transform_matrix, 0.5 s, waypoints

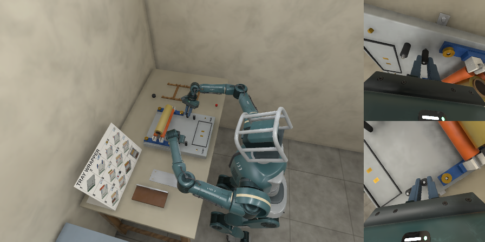R 506 -393 84, 17 40 -90, 92 -39 0, 16. L 508 -159 83, 0 -45 -89, 100 0 0, 16. Base. Camera 210 626 1334, 20 -59 -78, -96 -26 -5
right matrix: 0.355 0.920 0.167 0.506 0.829 -0.392 0.400 -0.393 0.433 -0.003 -0.901 0.084; gripper: 0.016
left matrix: -0.002 1.000 0.000 0.508 0.895 0.002 -0.447 -0.159 -0.447 -0.001 -0.895 0.083; gripper: 0.016
base: 0.000 0.000 0.000

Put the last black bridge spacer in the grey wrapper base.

right matrix: 0.354 0.920 0.167 0.506 0.829 -0.392 0.399 -0.393 0.433 -0.003 -0.902 0.074; gripper: 0.009
left matrix: -0.002 1.000 0.001 0.508 0.895 0.002 -0.447 -0.159 -0.447 0.000 -0.895 0.074; gripper: 0.009
